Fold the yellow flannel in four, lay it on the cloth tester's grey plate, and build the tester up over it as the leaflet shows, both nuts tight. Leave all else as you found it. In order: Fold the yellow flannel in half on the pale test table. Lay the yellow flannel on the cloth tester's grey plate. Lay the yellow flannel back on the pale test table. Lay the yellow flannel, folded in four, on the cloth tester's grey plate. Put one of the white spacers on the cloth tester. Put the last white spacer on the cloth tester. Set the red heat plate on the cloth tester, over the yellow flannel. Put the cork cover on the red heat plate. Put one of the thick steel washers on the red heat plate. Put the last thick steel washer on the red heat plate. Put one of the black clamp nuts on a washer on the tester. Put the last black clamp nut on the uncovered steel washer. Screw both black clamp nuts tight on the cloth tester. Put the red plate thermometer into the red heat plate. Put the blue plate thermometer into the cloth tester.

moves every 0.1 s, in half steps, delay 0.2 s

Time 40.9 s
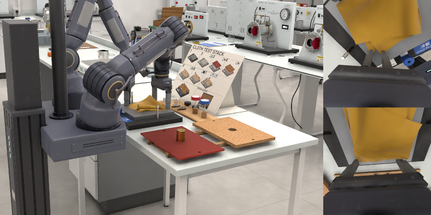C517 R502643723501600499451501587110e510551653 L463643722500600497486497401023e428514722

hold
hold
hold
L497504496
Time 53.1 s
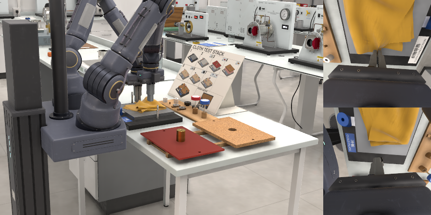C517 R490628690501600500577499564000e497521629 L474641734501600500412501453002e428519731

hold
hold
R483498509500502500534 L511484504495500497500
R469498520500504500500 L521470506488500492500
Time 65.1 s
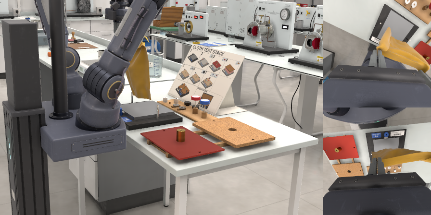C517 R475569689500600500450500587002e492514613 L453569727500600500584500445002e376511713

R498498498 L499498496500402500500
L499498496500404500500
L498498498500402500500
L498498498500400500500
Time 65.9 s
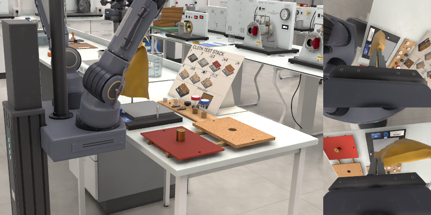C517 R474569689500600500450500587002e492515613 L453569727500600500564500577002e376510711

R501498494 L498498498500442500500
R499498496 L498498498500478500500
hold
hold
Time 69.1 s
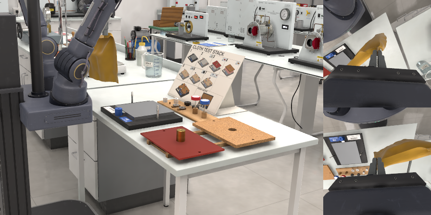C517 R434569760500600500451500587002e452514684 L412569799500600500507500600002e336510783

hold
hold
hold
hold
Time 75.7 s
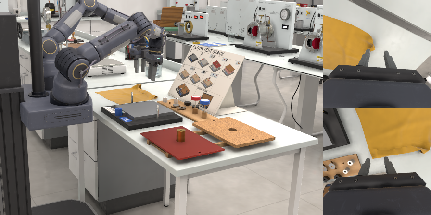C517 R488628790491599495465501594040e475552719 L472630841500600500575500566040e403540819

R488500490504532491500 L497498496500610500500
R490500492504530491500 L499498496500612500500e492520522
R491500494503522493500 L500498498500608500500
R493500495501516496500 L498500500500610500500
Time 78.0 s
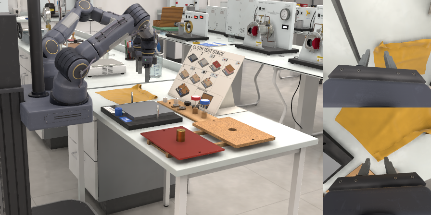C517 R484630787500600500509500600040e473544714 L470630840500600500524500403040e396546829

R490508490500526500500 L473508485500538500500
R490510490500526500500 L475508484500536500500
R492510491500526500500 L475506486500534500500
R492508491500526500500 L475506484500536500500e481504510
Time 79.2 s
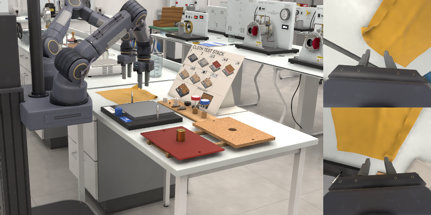C517 R479636782500600500563500578040e470540714 L454637832500600500446500416040e383544832

R492510489502526500500 L473508487500536500500e479504508
R492508489502526500500 L475506486500534500500e481506510
R492506491500520500500 L479506488500526500500
R495504493500514500500 L486504490500518500500
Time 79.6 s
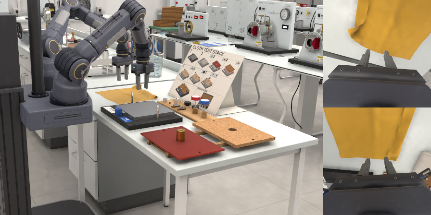C517 R477639781500600500577500564040e468539714 L448639829500600500425500433040e379543833

L493502493500510500500
L497498496
hold
hold
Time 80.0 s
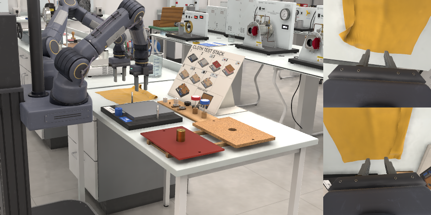C517 R476640780500600500584500555040e467538715 L445640828500600500416500445040e376544834

R500518498500500498500 L500518498
R500538498 L500540498
R502546498 L500546498
R502542498 L500540498
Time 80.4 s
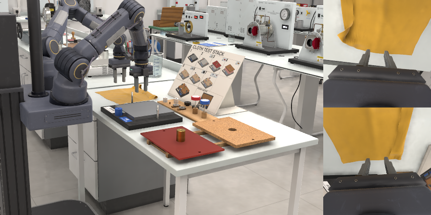C517 R476643780500600500583500555040e468538715 L445643828500600500416500445040e377544835

R500534498500500500500 L500532498
R500524498 L500524498
R500512498 L500512498
hold
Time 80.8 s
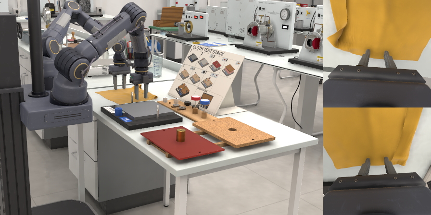C517 R477651780500600500583500555040e469543719 L445651828500600500416500445040e380549837

hold
hold
R500502498500500500490 L498502498498500500490
R500504498500500500490 L498504498498500500490
R498504498500500500490 L498504498500498500490
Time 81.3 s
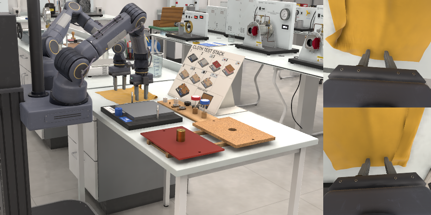C517 R477652780500600500584500555040e469544719 L445652828500600500416500445040e381550837

R498504500 L496504501500498500490
R496504503500500500490 L496504501500500500490
R496504503500500500490 L496504503500500500490
R496504501502500500490 L496504501500500500490
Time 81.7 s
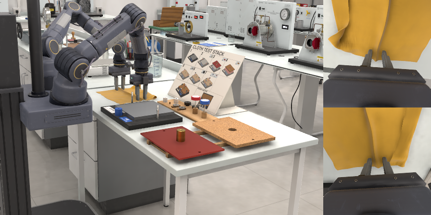C517 R477652780500600499584500555030e469544720 L445652828500600500417500445022e380550837

R498504498502500500490 L496504501500500500491
R499504496500500500490 L496504499500500502494
R500504498500500500490
R500504498500500500494 L497504496498500500500
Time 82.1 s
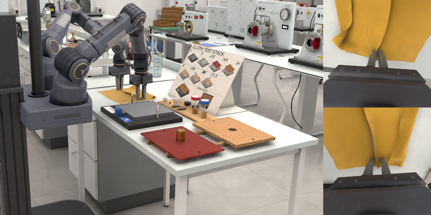C517 R476652781501600500584499555014e469544720 L445652829501600500417501445003e380550837

R500502498500500500494 L497502496
R500494498 L497494496
R500486498 L497486496
R497480496 L498478498
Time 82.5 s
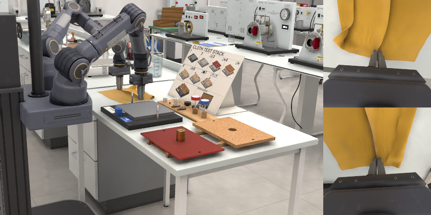C517 R476652781501600499584500555002e469544720 L445652829500600500417500445003e380550837

R497478496 L498478498
L500486498
R500494498
L500498498
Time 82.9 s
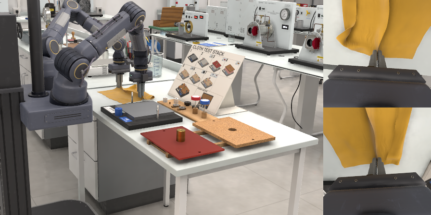C517 R476648781501600500584500555002e468542719 L444648829500600500417500445002e379548836

hold
R500496498 L497494496
R497476494 L497474494e491492498
R490452490 L492450489e480478490
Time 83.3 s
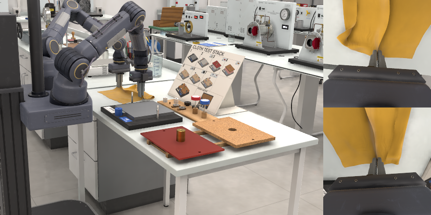C517 R476648781501600499584500555002e468542719 L444648829500600499417500445002e378547836

R476426482 L480426481e467456478
R465412474 L467412474e455442468
R448414463500502500500 L451414464500502500500e444436460
R432426454 L435426457500504500500e436436451
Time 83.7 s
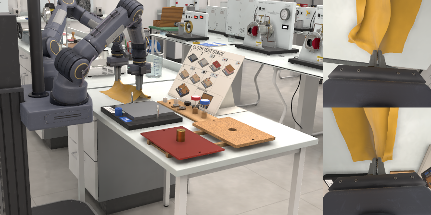C517 R473637778501600500584500555002e466536714 L442636826500600500417500445002e374542833

R421438447500504500500 L426438453
R417444446 L424444451500502502500
R417446448500504502500 L423444449500504502500
R421448449 L426446453500504500500
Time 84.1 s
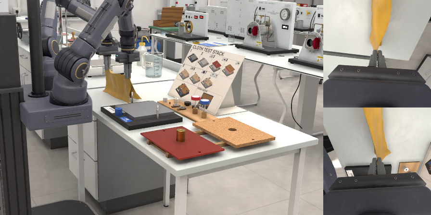C517 R458621769501600500585499553002e458523703 L427621817501600500416501446003e360527822

R437460459498502500500 L442458462
R458472471498502500500 L460472473498502500500
R479486486 L481486485
hold
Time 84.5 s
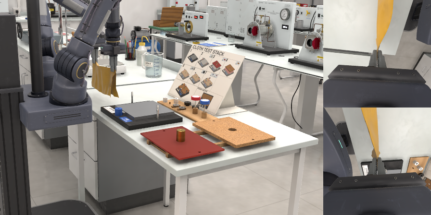C517 R443612759501600500586499551002e449514693 L413611809501600501415501448003e348513799

hold
hold
L498498498
hold
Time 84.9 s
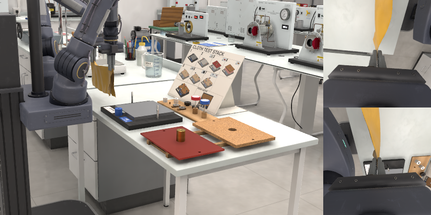C517 R441611759500600500586500551002e447513691 L412610808500600500414500449003e347510792

hold
hold
hold
R498498498
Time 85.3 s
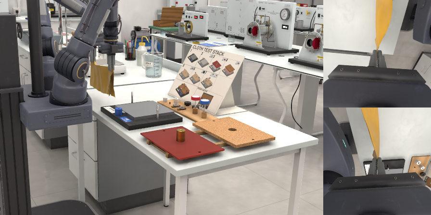C517 R441611759500600500586500551002e448513691 L412610808500600500414500449003e347510792

hold
hold
hold
hold
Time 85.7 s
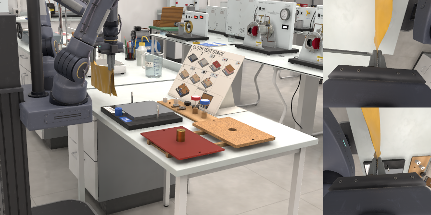C517 R441611759500600500586500551002e447513691 L412610808500600500414500449003e347510792

hold
hold
hold
hold
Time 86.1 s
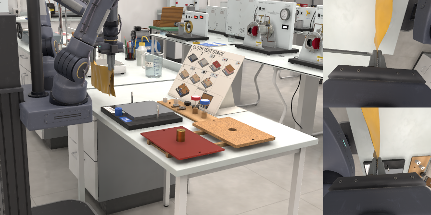C517 R441611759500600500586500551002e447513691 L412610808500600500414500449003e347510792

hold
hold
hold
hold
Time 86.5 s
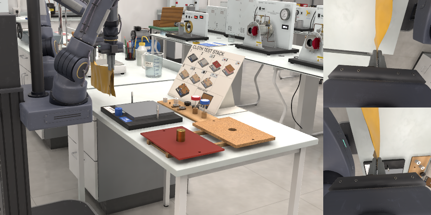C517 R441611759500600500586500551002e447513691 L412610808500600500414500449003e347510792

R506520501 L504518501
R513542506 L513540506
R523558512498500502500 L523558512498500502500
R532566517497500507500 L532566517497500507500
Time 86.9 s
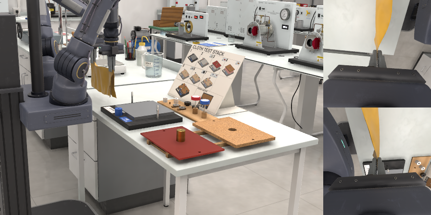C517 R442614759500600500586500551002e448514692 L413613808500600500414500449003e348511795

R543562523492500514500 L543562523492500514500e561584621
R550556527488500521500 L550556527488500521500
R554552531486500523500 L553554531486500523500
R554552529486500525500 L554552529486500525500
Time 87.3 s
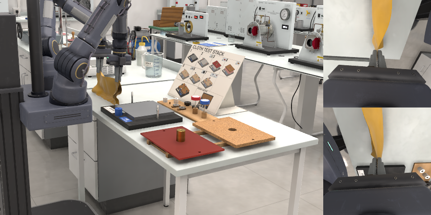C517 R450627764493600495586509551002e456521702 L421627813492600495415491449003e356525820

R554552529486500525500 L554552531486500525500
R554552531484500525500 L554552531486500525500
R553552531484500525500 L553550531486500525500
R550550529486502523500 L552548529486500523500
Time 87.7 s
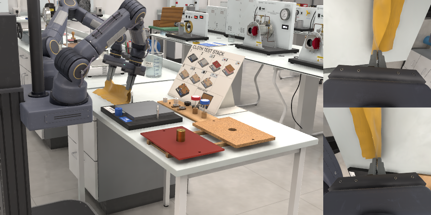C517 R462639771474595484582530549002e469538713 L433639820474595484418469451002e376545835

R545540524489502518500 L543540525487500519500
R530526517494500513521 L530526517492500514521
R518510509497500507500 L516510509
R509498502 L507496503
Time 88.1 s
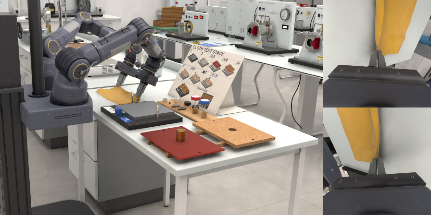C517 R473648777459588475575548545002e475559723 L443648826459587475425451455002e395562837

hold
R502494500 L504494499
R514490508 L516490507e514512497
R527482515 L527484515e521516494
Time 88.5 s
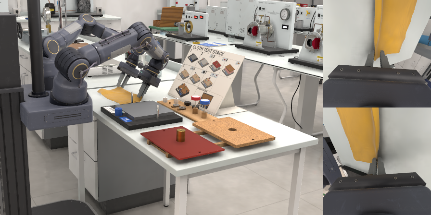C517 R474649778457587474575550544002e476564726 L445649827457587474426450455023e398565837

R532476517503500495500 L532476517503500495500
R525472514506500489500 L527470513506500491500
R514464508512500479500 L514464508512500479500
R502464500515500473500 L500464500517500472500
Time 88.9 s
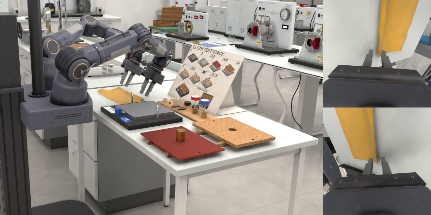C517 R480645781459588476576548545023e475566728 L451645830459588475425452455023e401567836

R495460495519500470500 L493460497519500470500
R495462495519498470500e486426458 L495462495519500470500
R495470497514498477500 L497470494514500475500
R495480497511500484500 L499480496509500484500
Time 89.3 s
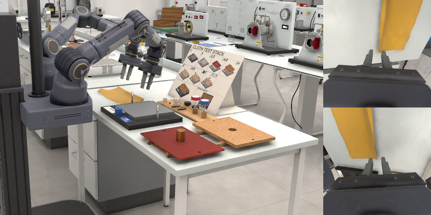C517 R481637781478597487583526549023e472551722 L451637831478597487417474450023e392555836

R499490496 L500490498505500493500
L500494498
R500498498500500500500
hold
